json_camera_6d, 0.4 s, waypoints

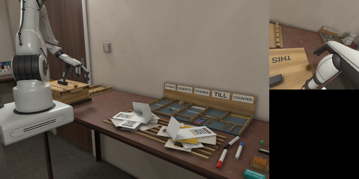R -411 -60 1447, 1 97 25, 100 -4 8, 136, tips 21 -15 175, 33 143 179, 9 148 178, -14 57 94, -30 56 84. Base. Camera 470, -2 -97 -25
{"arm": {"position": [-0.411, -0.060, 1.447], "rotation": [-0.089, -0.250, 0.964, 0.996, -0.036, 0.083], "gripper": 0.136, "thumb": [0.021, -0.015, 0.175], "index": [0.033, 0.143, 0.179], "middle": [0.009, 0.148, 0.178], "ring": [-0.014, 0.057, 0.094], "little": [-0.030, 0.056, 0.084]}, "base": [0.000, 0.000, 0.000]}

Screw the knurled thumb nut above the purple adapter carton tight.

{"arm": {"position": [-0.412, -0.057, 1.449], "rotation": [-0.235, -0.239, 0.942, 0.972, -0.072, 0.224], "gripper": 0.106, "thumb": [0.022, 0.004, 0.177], "index": [0.034, 0.130, 0.178], "middle": [0.009, 0.128, 0.178], "ring": [-0.014, 0.056, 0.093], "little": [-0.031, 0.056, 0.084]}, "base": [0.000, 0.000, 0.000]}
